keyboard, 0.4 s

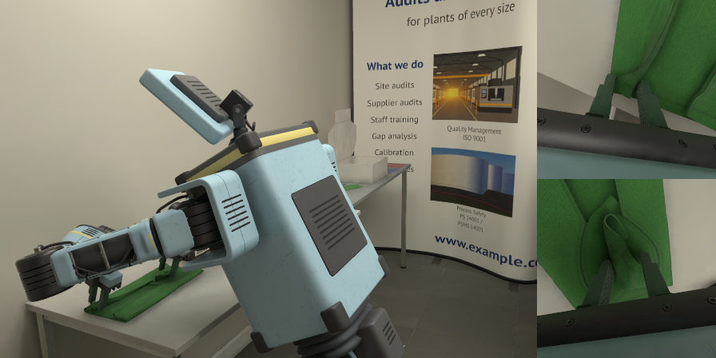R -363 582 1469, -33 93 18, -81 -37 45, 36. L -522 587 1259, -32 93 18, 81 37 -46, 30. Base. Camera 616, -1 19 98, 100 4 0

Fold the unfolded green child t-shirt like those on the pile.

R> a2 w1 k1 l3 L> a1 k1 l3
